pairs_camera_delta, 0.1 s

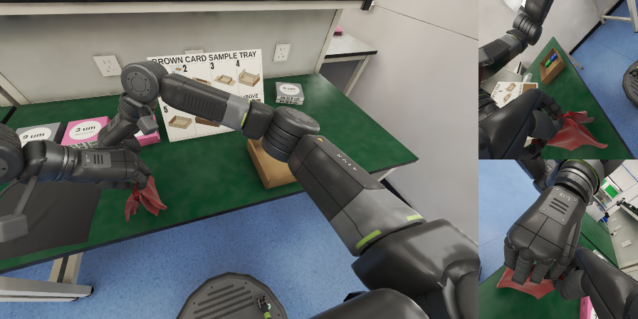R -279 8 462, -5 63 78, -92 28 -29, 0, tips 16 44 122, 23 57 125, 4 56 124, -12 52 122, -28 54 109. L -247 62 419, -10 46 88, -92 29 -26, 0, tips 15 -45 122, 21 -58 125, 4 -58 125, -13 -54 122, -28 -56 109. Base. Head -17 43. Camera 536, 5 -62 -78

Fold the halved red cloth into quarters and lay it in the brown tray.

R: position x=+1 y=-12 z=-14 thumb thumb_x=+3 thumb_y=+23 thumb_z=-12 index index_x=-3 index_y=-16 index_z=-7 middle middle_x=+1 middle_y=-5 middle_z=-3 ring ring_x=+0 ring_y=+0 ring_z=+0 little little_x=+0 little_y=+0 little_z=+0 | L: position x=+1 y=-12 z=-14 thumb thumb_x=+2 thumb_y=-6 thumb_z=-3 index index_x=+0 index_y=+6 index_z=-2 middle middle_x=+0 middle_y=+2 middle_z=-1 ring ring_x=+0 ring_y=-1 ring_z=+0 little little_x=+0 little_y=+0 little_z=+0 | head pan=-0.1 tilt=+0.0
